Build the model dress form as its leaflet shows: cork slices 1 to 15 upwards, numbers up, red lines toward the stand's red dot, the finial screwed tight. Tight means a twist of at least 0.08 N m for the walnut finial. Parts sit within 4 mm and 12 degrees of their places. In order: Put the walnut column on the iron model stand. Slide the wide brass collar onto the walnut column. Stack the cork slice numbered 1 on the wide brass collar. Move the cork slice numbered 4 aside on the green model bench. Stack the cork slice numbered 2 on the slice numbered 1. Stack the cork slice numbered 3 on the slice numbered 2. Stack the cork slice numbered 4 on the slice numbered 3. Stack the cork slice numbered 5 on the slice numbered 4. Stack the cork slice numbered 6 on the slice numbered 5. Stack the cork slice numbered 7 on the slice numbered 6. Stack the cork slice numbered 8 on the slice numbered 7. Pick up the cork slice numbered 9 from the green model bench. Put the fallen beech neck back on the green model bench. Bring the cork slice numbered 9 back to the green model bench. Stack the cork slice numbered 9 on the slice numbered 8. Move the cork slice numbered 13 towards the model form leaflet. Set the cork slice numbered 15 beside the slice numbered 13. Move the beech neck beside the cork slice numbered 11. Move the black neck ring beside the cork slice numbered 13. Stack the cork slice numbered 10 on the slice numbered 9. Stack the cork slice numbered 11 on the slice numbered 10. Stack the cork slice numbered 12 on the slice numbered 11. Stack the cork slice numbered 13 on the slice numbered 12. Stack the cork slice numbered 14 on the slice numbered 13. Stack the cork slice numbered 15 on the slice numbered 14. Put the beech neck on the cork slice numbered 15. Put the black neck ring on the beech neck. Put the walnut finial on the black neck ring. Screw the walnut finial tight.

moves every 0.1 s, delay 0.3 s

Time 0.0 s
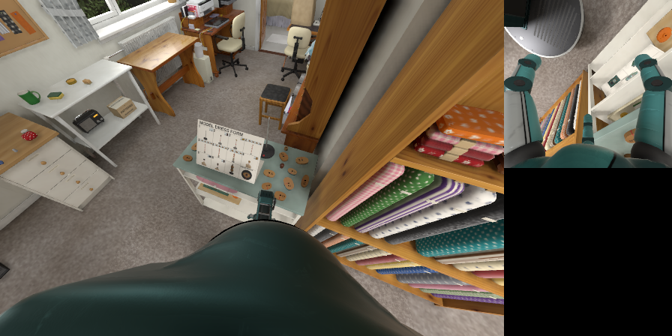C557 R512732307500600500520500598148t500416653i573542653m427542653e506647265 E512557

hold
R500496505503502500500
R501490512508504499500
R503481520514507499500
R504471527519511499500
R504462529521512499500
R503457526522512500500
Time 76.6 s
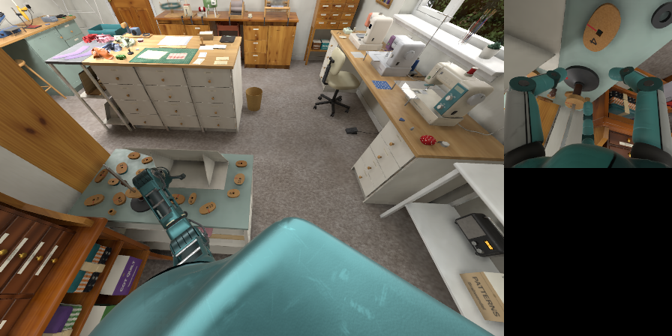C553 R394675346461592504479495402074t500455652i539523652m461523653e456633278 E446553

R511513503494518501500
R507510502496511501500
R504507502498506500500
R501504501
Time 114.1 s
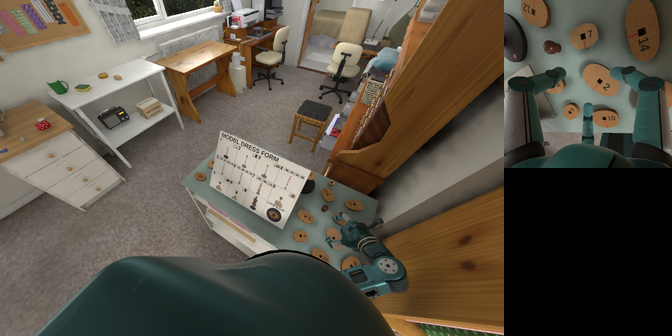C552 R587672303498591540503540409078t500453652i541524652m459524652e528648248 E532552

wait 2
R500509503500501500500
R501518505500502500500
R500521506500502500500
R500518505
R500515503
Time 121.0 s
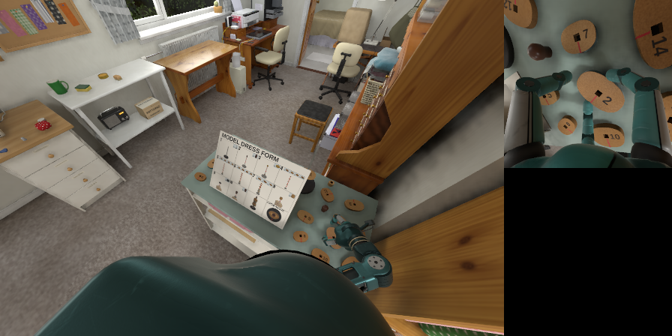C552 R587682306499592540501540409062t500463652i535520652m464521652e525649248 E532552

R501487500
R500492500
R500496500
R500498501
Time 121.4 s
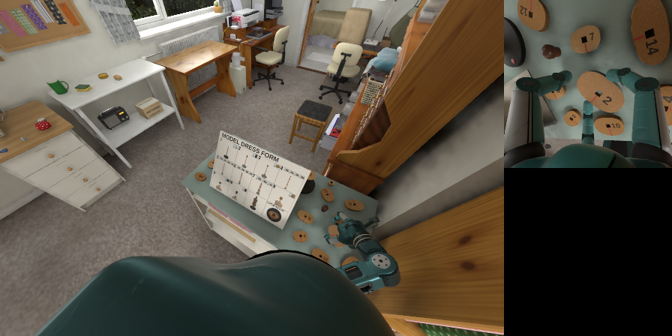C552 R587675306499591540501540409062t500463652i535520652m464521652e527648249 E532552

hold
hold
hold
hold
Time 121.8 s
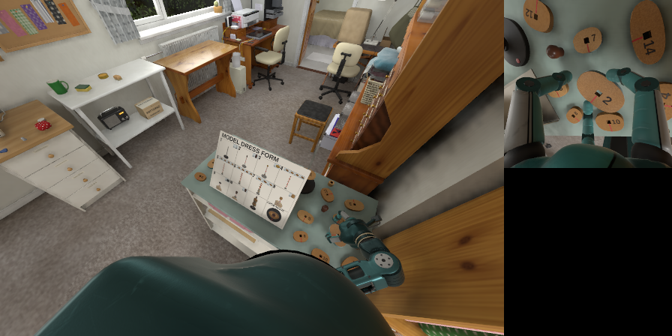C552 R587673306499591540501540409062t500463652i535520652m464521652e527648249 E532552

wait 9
R504492507502497501500
R507482517503493503500
R509472528504487505500
R509465535505483507500
R505463541504478507500
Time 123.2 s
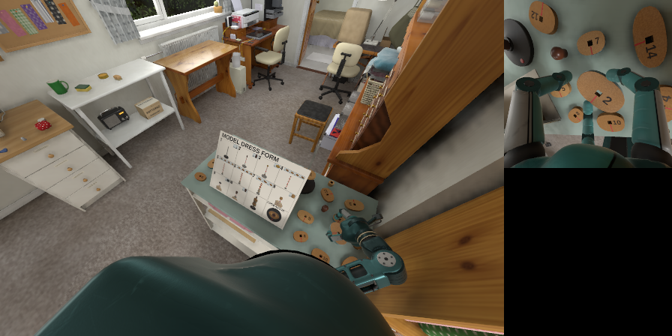C552 R588670308497591542503542409062t500463652i535520652m464521652e529648249 E532552

R501464544502475507500
R498468545500475505500
R497470545500476502500
R497469545500478500500
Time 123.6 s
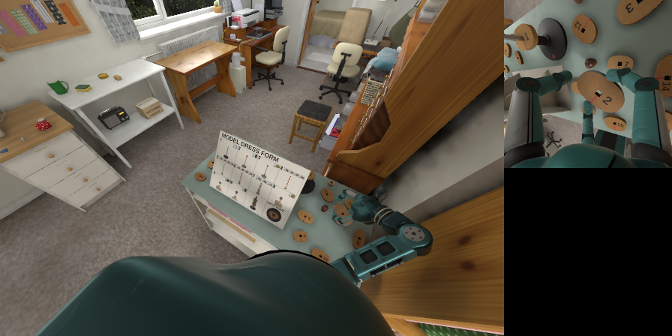C552 R590656324476587543524548416062t500463652i535520652m464521652e547639259 E532552

R498464543499480498500
R497460540500482496500
R495456536501484495500
R493453532501486495500
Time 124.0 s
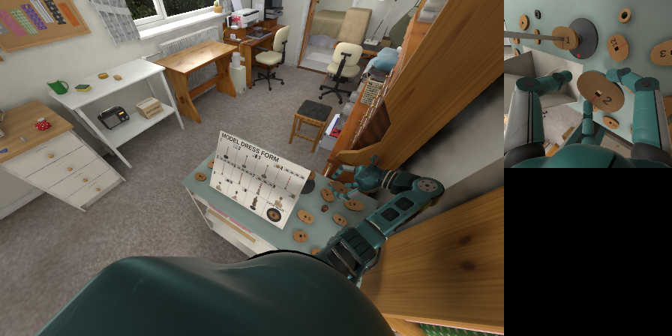C552 R588642343460586531550549428062t500463652i535520652m464521652e564620276 E532552

R491451528501488495500
R489450525501489495500
R487451521502490494500
R487458516502493495500
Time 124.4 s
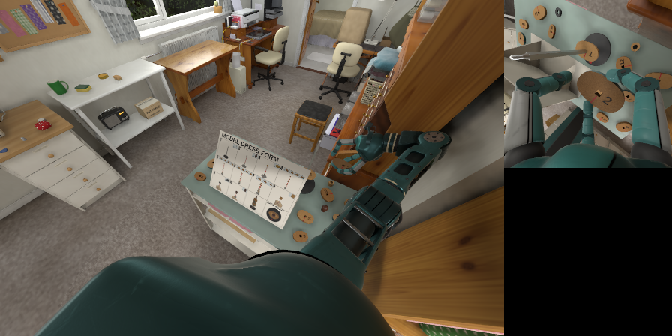C552 R586623358460589522568545442062t500463652i535520652m464521652e570595292 E532552

R489469512501495497500
R492481508501497498500
R494490504
R497497502
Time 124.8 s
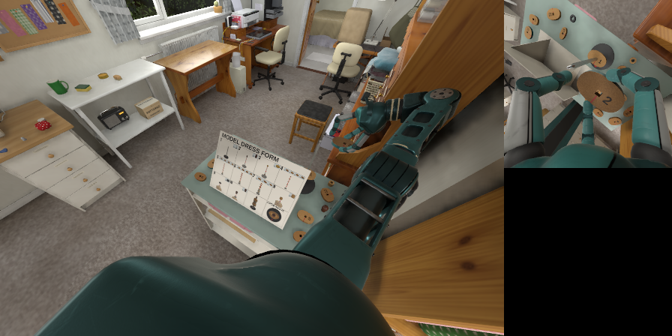C552 R581604366464591519578541453062t500463652i535520652m464521652e569575301 E532552

R499499501
hold
hold
hold
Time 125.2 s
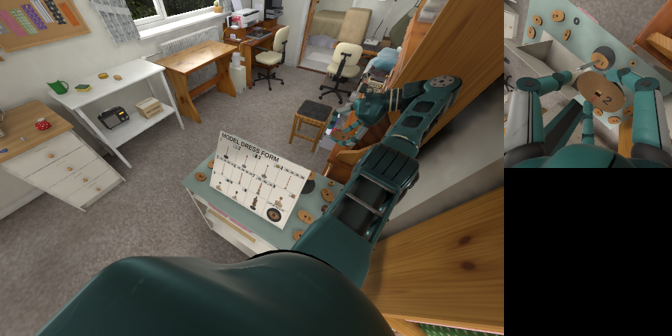C552 R578600368465592519580540454062t500463652i535520652m464521652e567571303 E532552

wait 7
R488501505
R476503509
R470508511500499499500
R471510511
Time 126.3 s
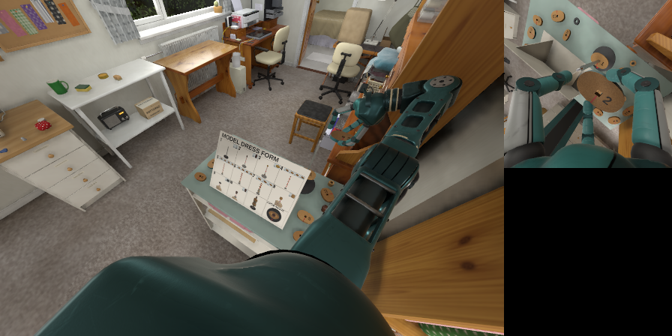C552 R578600368465592519579540454062t500463652i535520652m464521652e568571303 E532552

R478509509
R485507506
R492505503
R496503501
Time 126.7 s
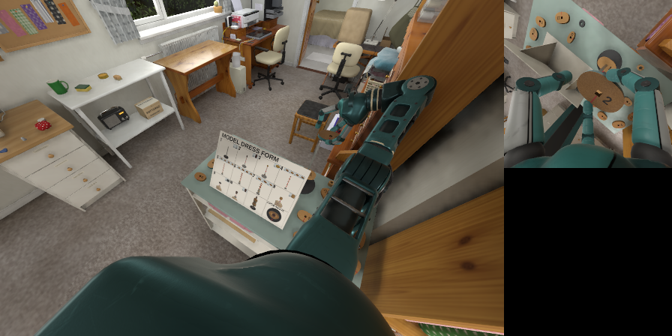C552 R568603372466592519580539455062t500463652i535520652m464521652e562582306 E532552

R499503500
R500505500
R500507500
R500509500
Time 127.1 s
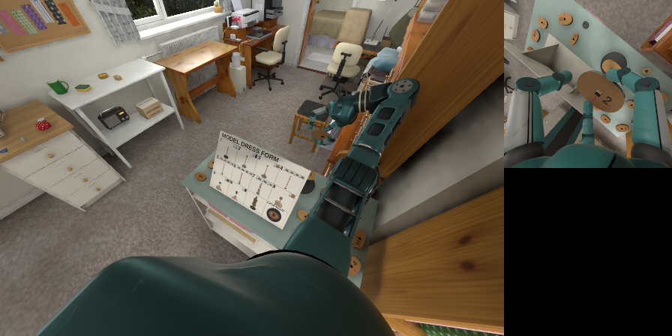C552 R563605374466592519580539455062t500463652i535520652m464521652e559586308 E532552

R500510500
R500512500
R500514500
R500517500499500499500
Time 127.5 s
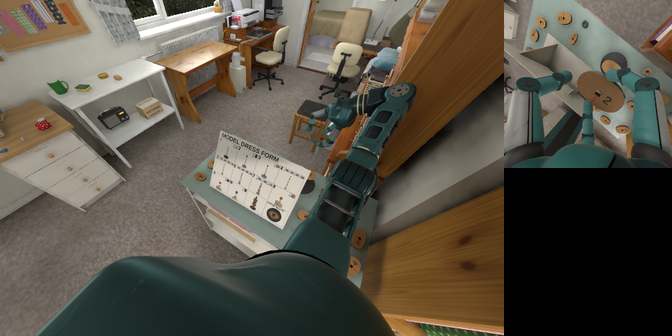C552 R563608374466592519580539455062t500463652i535520652m464521652e559588307 E532552

R498525501495500491500
R496534502490500482500
R495542502487500478500
R495543502487500477500
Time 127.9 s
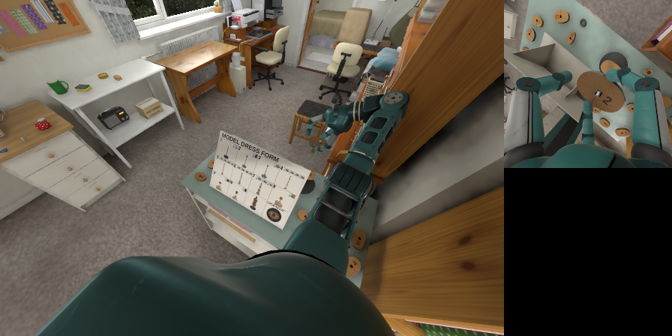C552 R563616374467593518581537454062t500463652i535520652m464521652e557592307 E532552

R496530502487500477500
R497515502488500477500
R497512501488500477500
R497519501488500478500
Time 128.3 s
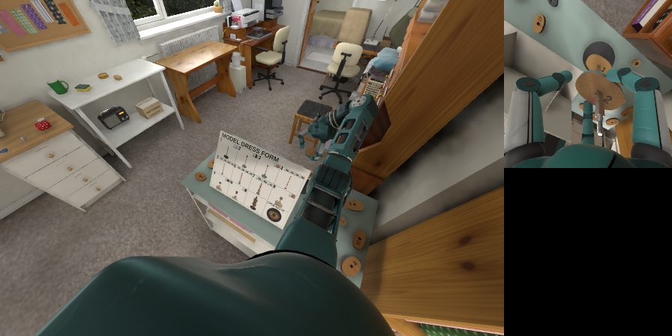C552 R562631374494600502587506451062t500463652i535520652m465520652e549596311 E532552

R498529501491500485500
R500535500496500492500m504498499
R501539500
R500540500500500499500
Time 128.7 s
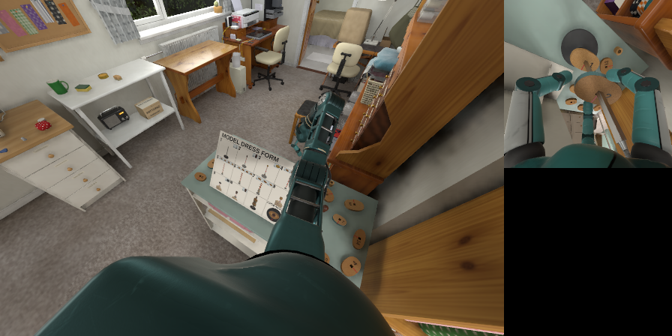C552 R562639374527595484583469454062t500463652i536521652m465520652e537597317 E532552

R500531500
R500522500
R500515500
R500511499
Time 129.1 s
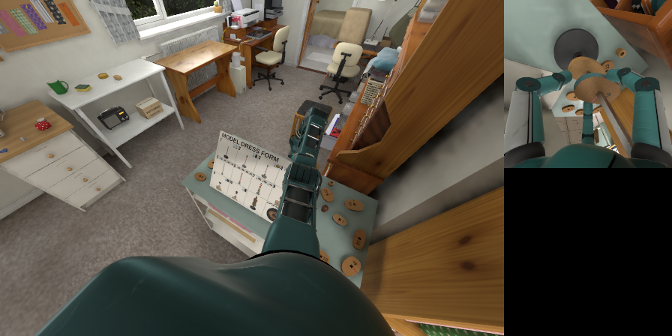C552 R562655374534592480580461455062t500463652i535520652m465520652e534601316 E532552

R500508499
R500506500
R500504500
hold
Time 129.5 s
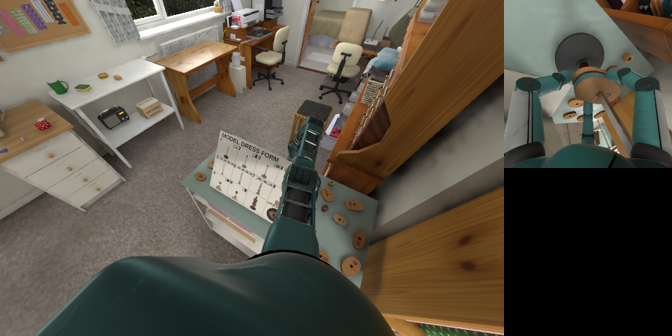C552 R562662374534592480580461455062t500463652i536521652m465520652e534602315 E532552

hold
hold
hold
hold
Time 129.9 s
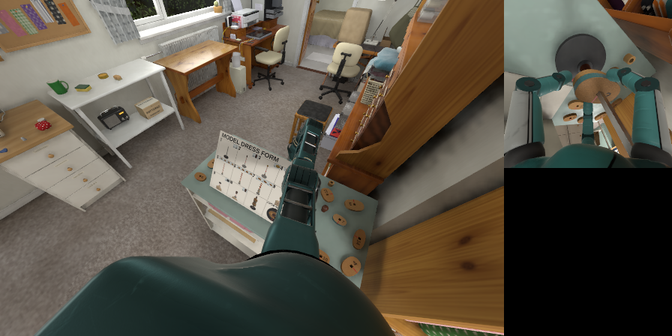C552 R562664374534592481580461455062t500463652i536521652m465520652e534602315 E532552

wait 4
Rt500499500
Rt500496500i499499499m501500500
Rt500493501i502501500m497502501
Rt500492501i504502500m496502501
Rm496502500
hold
hold
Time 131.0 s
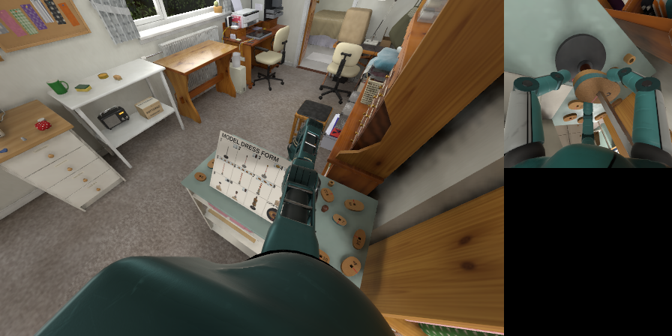C552 R562664374534592481580461455066t500459652i537521652m464521652e534602315 E532552

hold
R500497500t500498500i502501500m498501500
R500494500
R498491501
R493488504
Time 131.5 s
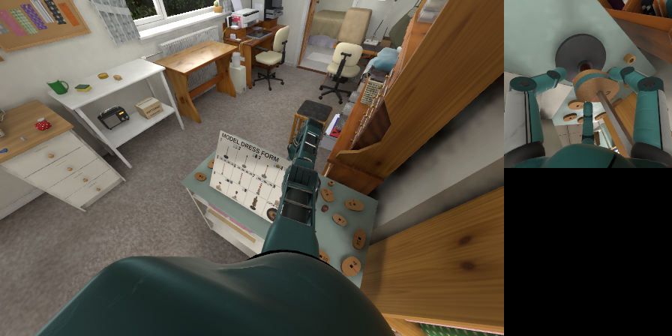C552 R562664374534592481580461455075t500454653i539523652m460523652e534602315 E532552

R481481511
R472475519501498499500m501500500
R478472526504490496500
R491473531507481493500
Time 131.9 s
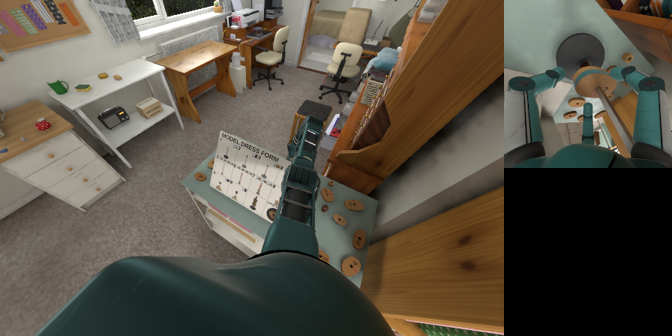C552 R561660375534592481580461455078t500453653i541524652m459524652e533601316 E532552

R500472534508475490500t500501500
R504470534509473488500
R503468533508472488500
R502467532507472488500
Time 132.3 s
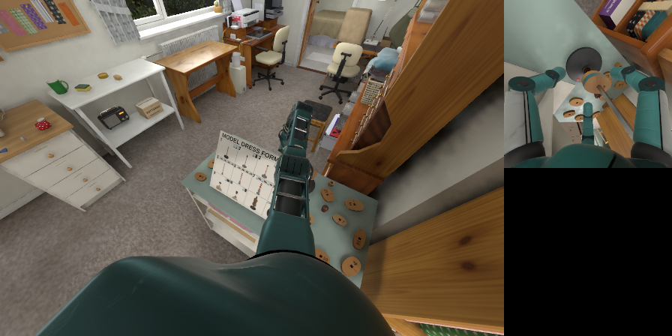C552 R553649385541591491584459465078t500452653i541524652m459524652e528594321 E532552

R501466531507473487500
R500466529506473486500
R499465527504472486500
R499465524503472486500
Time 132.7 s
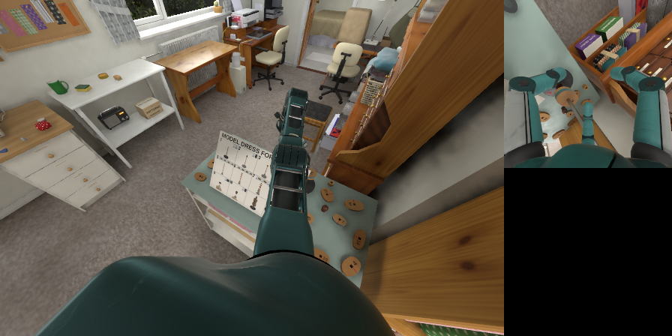C552 R554635401554582521584446494078t500453653i541524652m459524652e524588324 E532552

R498465522503473485500
R497465519501473484500
R497466516500473484500
R497468514499474484500
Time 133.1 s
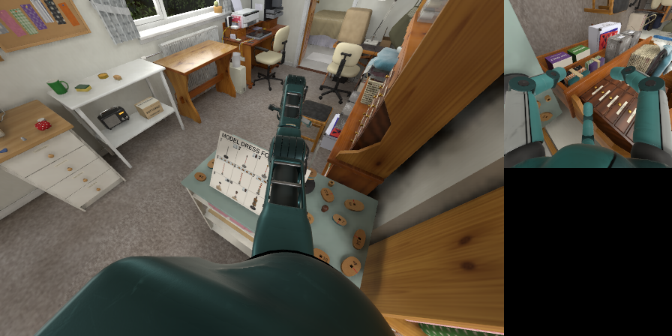C552 R554620413554568549568430522078t500453653i541524652m459524652e523582325 E532552

R498470510497474483500
R499471507495474483500
R501473503494475483500
R502476499492475483500
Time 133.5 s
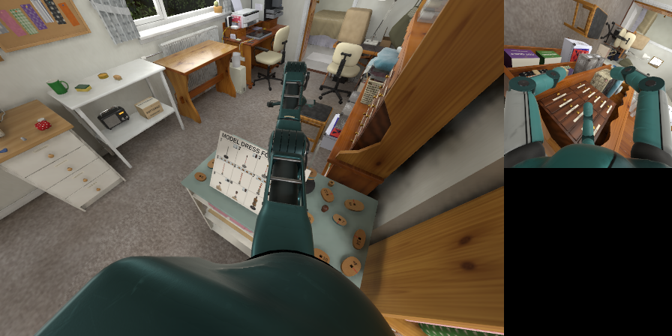C552 R553605421545556569537417542078t500453653i541524652m459524652e522577326 E532552

R505480495490476483500
R509483491489477483500
R513487485487478483500
R517490480484479484500
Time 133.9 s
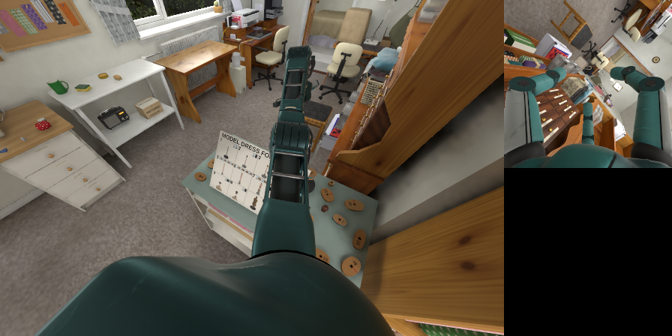C552 R552594423530553579496418557078t500453653i541524652m459524652e523572327 E532552

R522494474482480485500
R527498469480482485500
R533503463478484486500
R536507459477486489500
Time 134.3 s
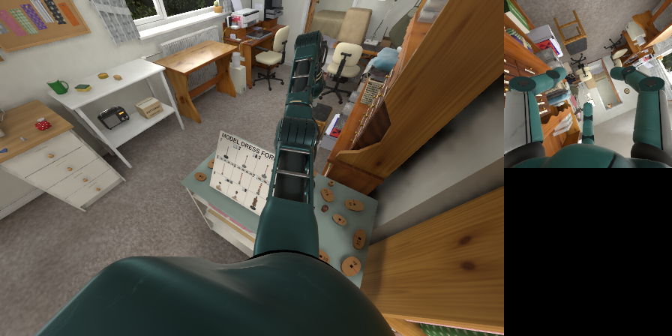C552 R558588417518563576457436563078t500453653i541524652m459524652e526569326 E532552

R538512457477489491500
R538514457479492492500
R537517457480494494500
R536520458481495495500
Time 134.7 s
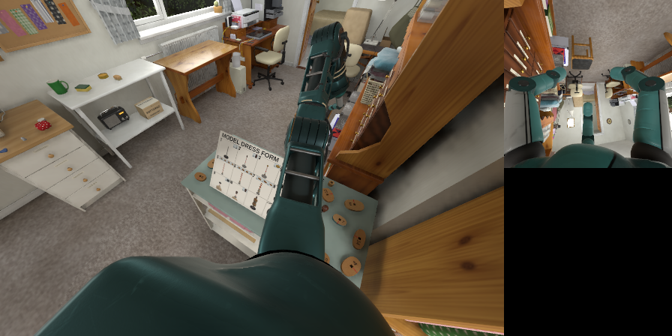C552 R571589401515581557432467565078t500453653i541524652m459524652e533569324 E532552

R536523459482496496500
R535525460483497497500
R535528460484498497500
R533531462485498496500
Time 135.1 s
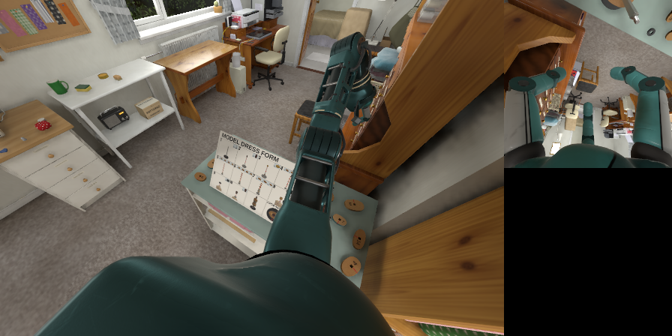C552 R587597382518593533423493563078t500453653i541524652m459524652e540575321 E532552

R532535463486498496500
R531537465487497496500
R530540467487496496500
R528543469488495496500
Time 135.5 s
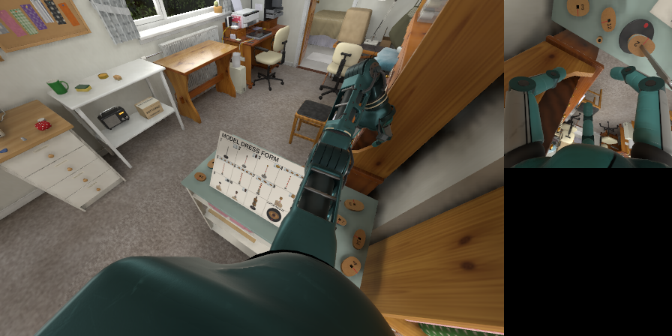C552 R602609364522597511420511560078t500453653i541524652m459524652e547584316 E532552

R526546472490493495500
R523549475491491495500
R519552479492490495500
R516555483494488495500
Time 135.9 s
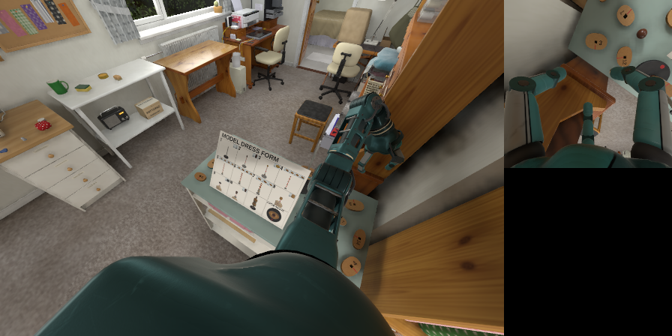C552 R615626349527596494418526551078t500453653i541524652m459524652e551596310 E532552

R511558488496486496500
R506558492497485497500
R501549497499487498500
R498537501500489498500
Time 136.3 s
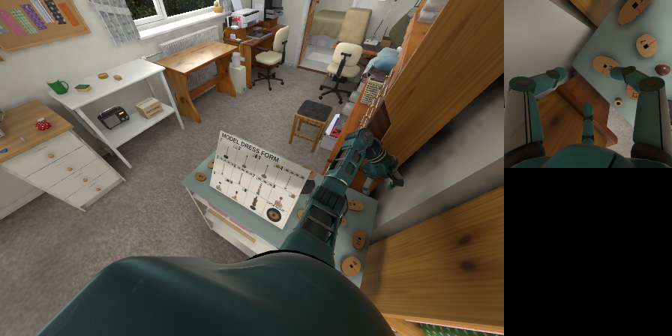C552 R624648340535593488414537535078t500453653i541524652m459524652e550611301 E532552

R498524502501493499500
R498515501501496500500
R500506501
hold
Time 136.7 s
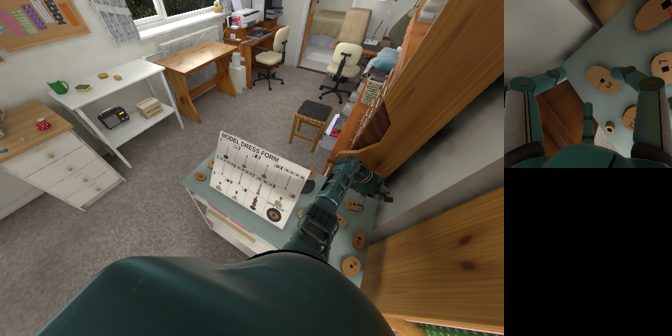C552 R626669338540591492410541516078t500453653i541524652m459524652e546622293 E532552

R500500500
hold
hold
R500500500
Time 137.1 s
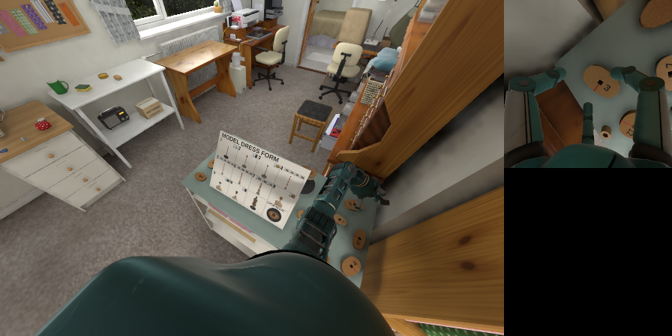C552 R625673338540591494410540514078t500453653i541524652m459524652e546623292 E532552

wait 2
R502508500
R503516500500499500500
R504519500
R505518500
R504514500
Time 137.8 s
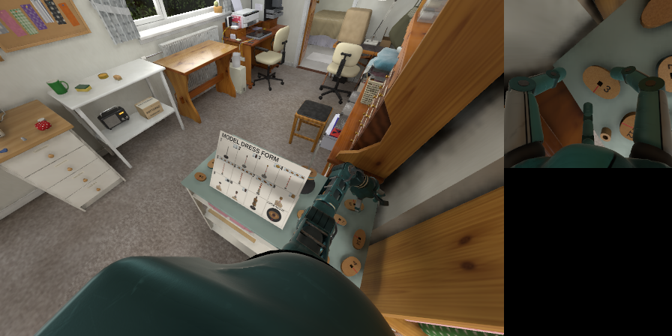C552 R626675338540591494410540513078t500453653i541524652m459524652e546623293 E532552

R503511500
R502507500
R501504500
hold
